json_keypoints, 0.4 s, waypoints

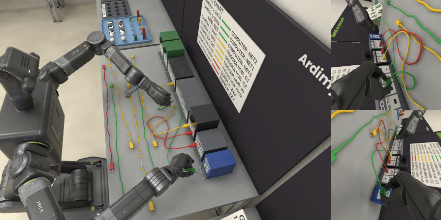R 613 -313 962, 69 -18 -71, 25 97 1, 3, tips 15 35 124, 16 61 125, 7 45 63, -10 42 56, -22 42 51. L 615 69 963, 68 18 -70, -26 97 0, 3, tips 15 -34 124, 16 -59 125, 6 -45 63, -10 -43 56, -22 -41 51. Base. Camera 430 -623 1777, 15 61 -78, 97 -23 0
{"right": {"points": [530.8, -291.6, 1046.9, 610.2, -323.5, 962.0, 616.0, -301.8, 962.2], "thumb": [14.9, 35.1, 123.8], "index": [16.1, 60.5, 124.9], "middle": [6.6, 44.7, 63.2], "ring": [-10.4, 42.1, 56.2], "little": [-22.0, 41.9, 50.6]}, "left": {"points": [532.7, 46.8, 1047.3, 611.9, 80.1, 962.7, 617.9, 57.7, 962.7], "thumb": [14.5, -33.8, 123.9], "index": [15.7, -59.2, 125.2], "middle": [6.2, -44.8, 63.2], "ring": [-9.7, -42.9, 56.2], "little": [-21.8, -41.5, 51.4]}, "base": [0.0, 0.0, 0.000]}

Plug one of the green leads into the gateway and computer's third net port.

{"right": {"points": [556.0, -307.7, 1021.1, 640.7, -318.1, 936.1, 640.9, -298.1, 936.2], "thumb": [16.9, 51.5, 118.0], "index": [18.5, 44.6, 119.0], "middle": [6.6, 44.2, 63.8], "ring": [-10.1, 41.9, 56.4], "little": [-21.5, 41.4, 51.3]}, "left": {"points": [557.6, 33.5, 1020.6, 642.1, 44.1, 935.4, 642.2, 24.1, 935.4], "thumb": [17.4, -50.4, 118.1], "index": [18.4, -43.3, 119.3], "middle": [6.1, -44.8, 63.2], "ring": [-9.9, -41.9, 57.1], "little": [-21.8, -41.5, 50.4]}, "base": [0.5, -0.7, 0.000]}
